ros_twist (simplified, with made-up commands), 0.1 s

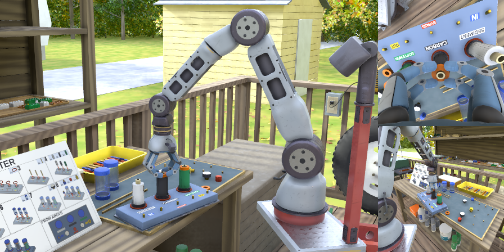R 725 -209 124, 1 1 -100, 95 30 1, 12, tips 19 -14 130, 18 14 131, -18 13 131, -18 -14 131. Base. Camera 914 1265 670, -18 -95 -24, -98 18 1

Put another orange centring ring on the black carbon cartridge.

twist: {linear: {x: 0.000, y: 0.000, z: 0.011}, angular: {x: 0.00, y: 0.00, z: 0.00}}
gripper: {position: 0.008}
thumb: {thumb_x: 0.000, thumb_y: -0.010, thumb_z: 0.000}
index: {index_x: 0.000, index_y: 0.030, index_z: 0.010}
middle: {middle_x: 0.000, middle_y: 0.020, middle_z: 0.010}
ring: {ring_x: 0.000, ring_y: -0.030, ring_z: 0.010}
cmd_vel: {linear: {x: 0.000, y: 0.000}, angular: {z: 0.00}}
